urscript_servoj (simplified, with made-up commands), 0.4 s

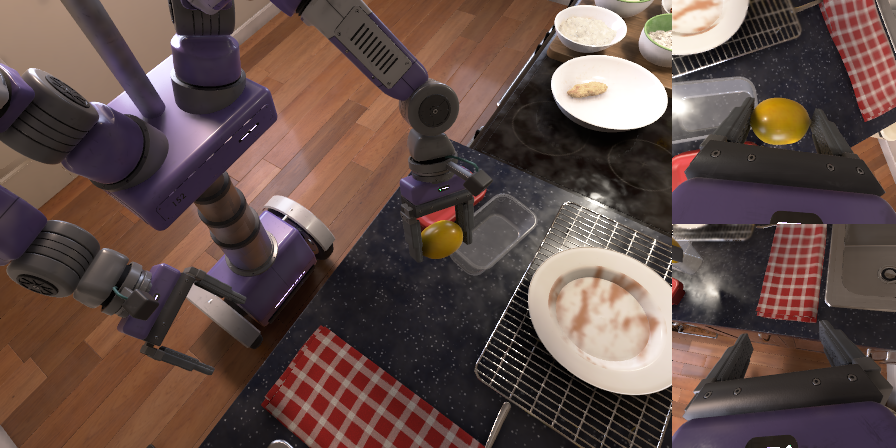R joints 12 13 -12 136 120 17 17, 442 -255 140, 65 21 -73, 30 -95 -1, 94. L joints -31 58 -44 84 66 36 104, 630 60 109, 42 -35 -84, -54 -84 8, 79. Torso joints 338. Camera 698 -237 685, -35 35 -87, 80 59 -9
right: servoj([0.2120, 0.2279, -0.2036, 2.3786, 2.1025, 0.2951, 0.2885])
right: rq_move(0)
left: servoj([-0.5460, 1.0080, -0.7691, 1.4745, 1.1575, 0.6337, 1.8141])
left: rq_move(40)
set_torso([0.338])

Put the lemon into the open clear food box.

right: servoj([0.2112, 0.2292, -0.2046, 2.3786, 2.1047, 0.2961, 0.2864])
left: servoj([-0.3956, 1.1114, -0.8650, 1.2090, 1.1009, 0.7817, 2.0508])
left: rq_move(50)
